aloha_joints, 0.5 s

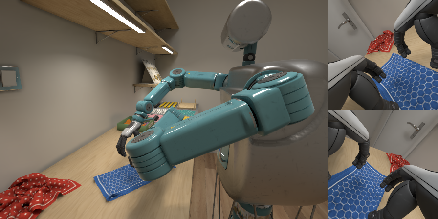R joints 107 22 -124 88 107 -19 4, 532 -18 865, -11 13 -99, 59 81 4, 59, tips 15 10 124, 21 84 125, 4 84 125. L joints 73 16 -89 115 29 -115 129, 453 50 865, 13 -10 -99, -78 -62 -4, 59, tips 15 -10 124, 21 -84 125, 4 -84 125. Torso joints 270. Base. Camera 248 626 1220, 20 -96 -22, -98 -20 1
[1.280, 0.282, -1.549, 1.999, 0.503, -2.005, 2.252, 0.62, 0.015, -0.010, 0.124, 0.021, -0.084, 0.125, 0.004, -0.084, 0.125, 1.859, 0.390, -2.167, 1.544, 1.861, -0.337, 0.075, 0.62, 0.015, 0.010, 0.124, 0.021, 0.084, 0.125, 0.004, 0.084, 0.125, 0.270, 0.000, 0.000, 0.000]

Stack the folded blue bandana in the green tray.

[1.299, 0.241, -1.698, 1.895, 0.529, -1.920, 2.415, 0.62, 0.015, -0.010, 0.124, 0.021, -0.084, 0.125, 0.004, -0.083, 0.125, 1.634, 0.397, -1.987, 1.377, 1.983, -0.453, -0.320, 0.62, 0.015, 0.010, 0.124, 0.021, 0.084, 0.125, 0.004, 0.084, 0.125, 0.270, 0.000, 0.000, 0.000]
